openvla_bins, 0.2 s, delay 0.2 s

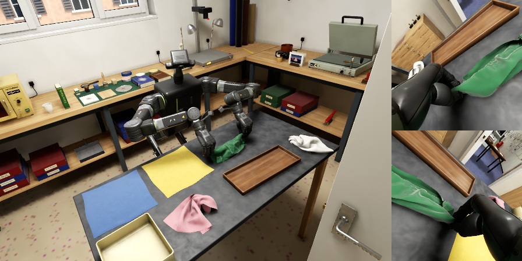R 75 116 1237, 8 84 54, 58 40 -70, 0, tips 16 37 125, 21 52 126, 6 50 127, -12 47 122, -28 49 110. L 271 29 1344, 8 84 54, -59 -40 70, 0, tips 14 -40 125, 21 -53 126, 3 -49 126, -13 -47 122, -27 -48 110. Base. Camera 823, -8 -84 -54

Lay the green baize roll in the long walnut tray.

128 124 125 128 128 128 0 128 128 128 128 128 128 128 128 128 128 128 128 128 128 128 128 124 125 128 128 128 0 128 128 128 128 128 128 128 128 128 128 128 128 128 128 128 128 128 128
